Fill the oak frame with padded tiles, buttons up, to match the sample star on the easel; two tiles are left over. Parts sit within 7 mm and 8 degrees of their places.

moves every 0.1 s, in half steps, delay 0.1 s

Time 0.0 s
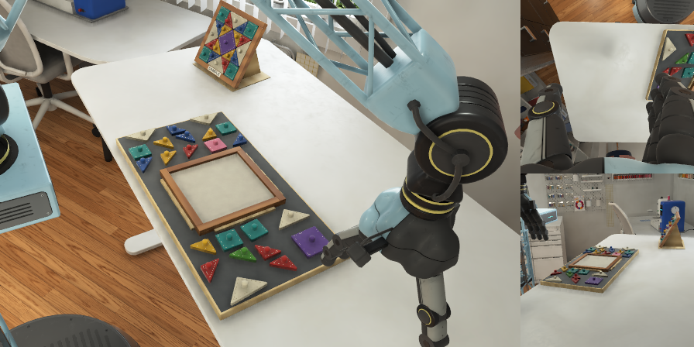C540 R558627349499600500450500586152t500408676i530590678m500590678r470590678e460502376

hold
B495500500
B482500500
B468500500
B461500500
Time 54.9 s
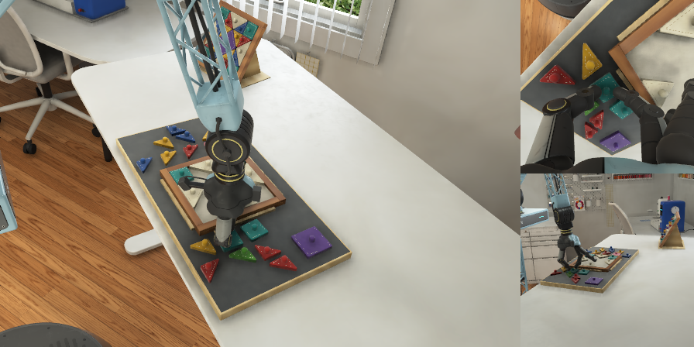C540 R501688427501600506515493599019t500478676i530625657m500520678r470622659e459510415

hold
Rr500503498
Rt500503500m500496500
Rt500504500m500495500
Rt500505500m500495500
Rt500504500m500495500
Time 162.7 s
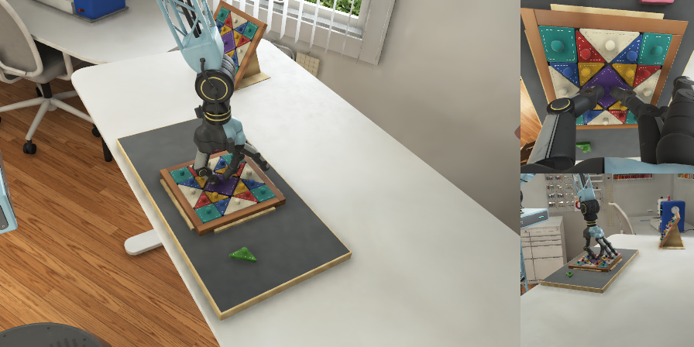C540 R494685471505600504585494553010t500482676i530614666m500516678r470611667e438512458

R500434500t500490500i500507494m500511500r500509494
R501416496t500491500i500505496r500510493
R502404494i500509492r500507495
R506400489r500504496e436452476
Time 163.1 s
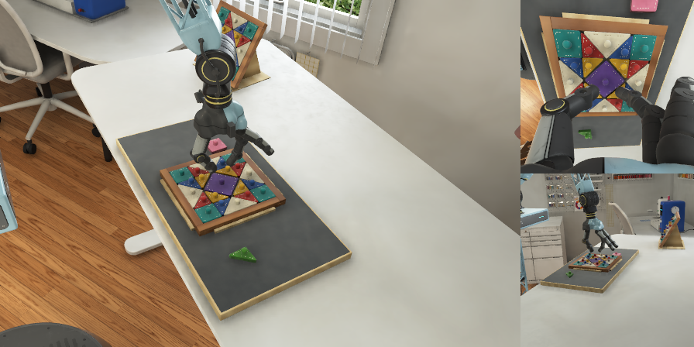C540 R494669470505600504585493553032t500472676i530619662m500527678r470621660e426502453

R510402485i500505496
R511410481i500504496r500501499
R513430481i500502498r500505496
R510452485r500505496
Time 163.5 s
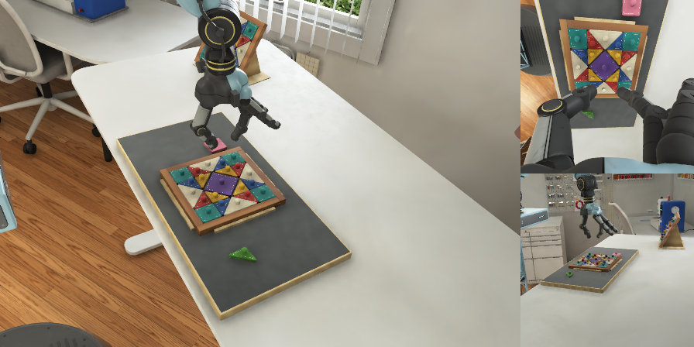C540 R496648467506600504585493552035t500470676i530624658m500528678r470621660e416493446

R505478491
hold
hold
hold
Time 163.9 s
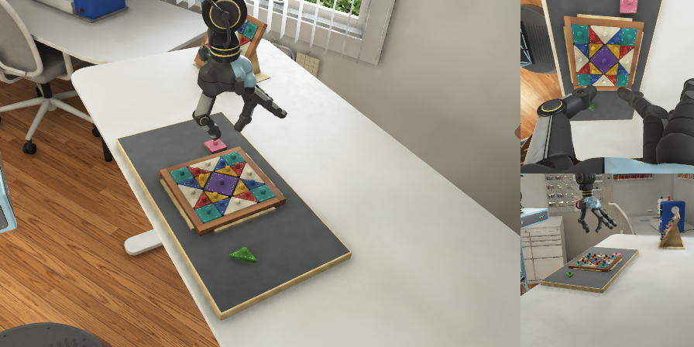C540 R497644465505600504585494553035t500470676i530624657m500528678r470624658e415492444

hold
hold
hold
hold
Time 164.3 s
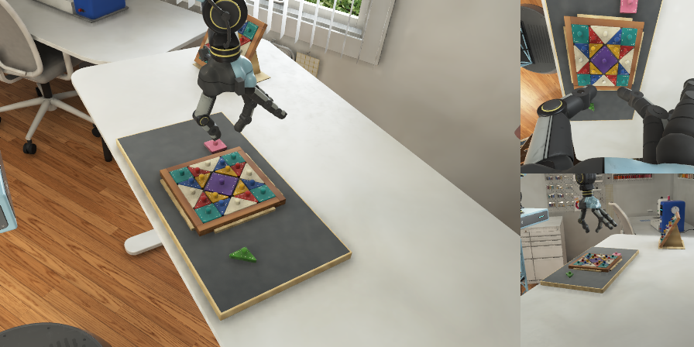C540 R497644465505600504585494553035t500470676i530624657m500528678r470623658e415492445

hold
hold
hold
hold
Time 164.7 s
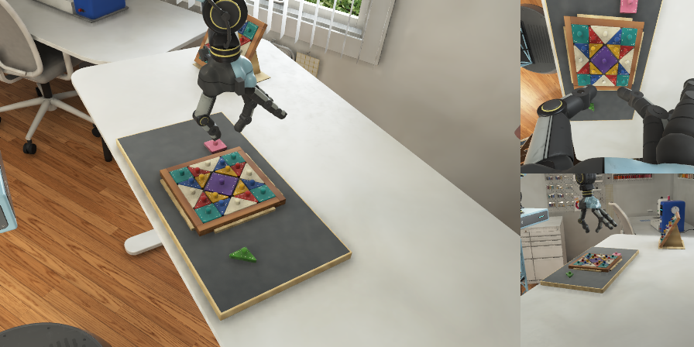C540 R497644465505600504585494553035t500470676i530624657m500528678r470623658e415492445

done
